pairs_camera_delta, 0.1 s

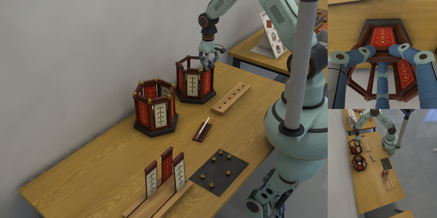R 222 -220 1754, 5 79 61, -96 21 -19, 21, tips 0 -21 147, 19 10 147, -11 7 147. Base. Camera 1069, -4 -81 -59

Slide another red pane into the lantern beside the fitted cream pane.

position x=+0 y=+1 z=+1 grip=-15 thumb thumb_x=+0 thumb_y=+2 thumb_z=-1 index index_x=-2 index_y=+1 index_z=+0 middle middle_x=+7 middle_y=-4 middle_z=-4 | base forward=+0 left=+0 turn_left=+0.0
